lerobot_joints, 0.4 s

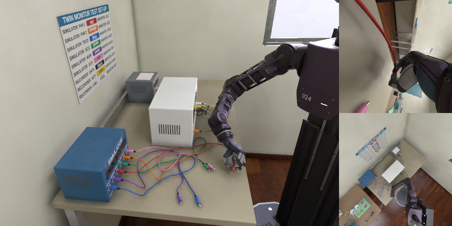R joints 8 52 -37 113 97 -49 -130, 360 -88 30, 57 49 -66, -65 76 -1, 2, tips 15 28 90, 15 49 92, 6 36 57, -9 34 52, -18 34 46. Torso joints 713. Base. Camera 847 413 666, -36 -79 -49, -90 44 -4
{"j1.pos": 7.9, "j2.pos": 51.7, "j3.pos": -37.4, "j4.pos": 112.8, "j5.pos": 96.5, "j6.pos": -49.4, "j7.pos": -129.8, "grip.pos": 3, "thumb_x.pos": 15.1, "thumb_y.pos": 27.9, "thumb_z.pos": 90.2, "index_x.pos": 15.2, "index_y.pos": 49.0, "index_z.pos": 91.6, "middle_x.pos": 5.7, "middle_y.pos": 36.2, "middle_z.pos": 56.5, "ring_x.pos": -8.6, "ring_y.pos": 34.2, "ring_z.pos": 51.5, "little_x.pos": -17.5, "little_y.pos": 33.7, "little_z.pos": 46.3, "t1.pos": 713.0, "forward.pos": 0.0, "left.pos": 0.0, "turn_left.pos": 0.0}

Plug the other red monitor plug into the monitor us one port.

{"j1.pos": -2.3, "j2.pos": 62.5, "j3.pos": -30.7, "j4.pos": 127.8, "j5.pos": 74.5, "j6.pos": -33.2, "j7.pos": -96.4, "grip.pos": 0, "thumb_x.pos": 16.1, "thumb_y.pos": 39.8, "thumb_z.pos": 83.7, "index_x.pos": 18.2, "index_y.pos": 36.4, "index_z.pos": 84.1, "middle_x.pos": 5.7, "middle_y.pos": 36.7, "middle_z.pos": 53.0, "ring_x.pos": -8.5, "ring_y.pos": 34.6, "ring_z.pos": 48.9, "little_x.pos": -17.9, "little_y.pos": 34.0, "little_z.pos": 43.1, "t1.pos": 713.1, "forward.pos": 0.0, "left.pos": 0.0, "turn_left.pos": 0.0}
